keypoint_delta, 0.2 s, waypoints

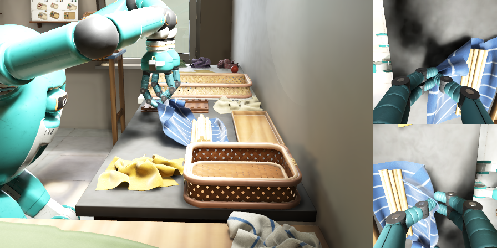R -81 276 1190, 1 100 -1, -100 1 5, 0, tips 0 -6 143, 12 7 145, -12 8 145. L -64 285 1333, 0 100 0, 100 0 -5, 0, tips 0 6 147, 12 -3 146, -12 -7 147. Base. Camera 391, 0 27 96, 100 0 0

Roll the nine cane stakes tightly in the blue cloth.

R484519500500500500500500500t500510495i500492496m500492497 L485517500504500500495500500t500479489i500511494m500516492 B500500500
